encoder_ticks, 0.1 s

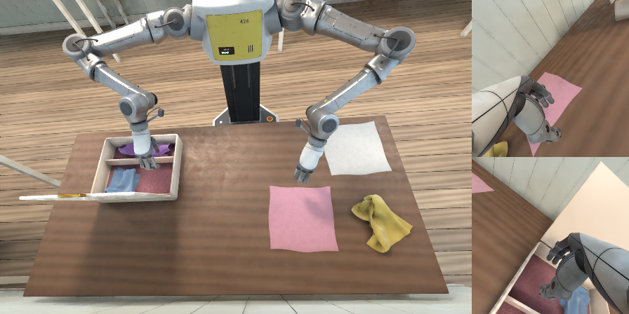R joints 46 86 -59 132 46 -60 71, 570 -351 163, -1 1 -100, 100 0 -1, 54, tips 13 16 134, 25 86 135, 7 86 135, -11 86 132. L joints 66 71 -86 119 44 -43 59, 630 238 101, 0 0 -100, -91 42 0, 53, tips 13 -16 134, 25 -85 135, 7 -85 136, -11 -86 131. Torso joints 709. Base. Camera 998 45 999, -44 -7 -89, 2 100 -9
2568,3031,1379,3547,2570,1366,2856,54,13,16,134,25,86,135,7,86,135,-11,86,132,2803,2859,1067,3401,2547,1564,2719,53,13,-16,134,25,-85,135,7,-85,136,-11,-86,131,709,0,0,2048

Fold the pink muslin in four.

2565,3036,1380,3546,2570,1373,2855,54,13,16,134,25,85,135,7,85,135,-11,86,132,2805,2857,1068,3404,2545,1559,2722,53,13,-17,134,25,-85,135,7,-85,135,-11,-86,131,709,4,31,2047
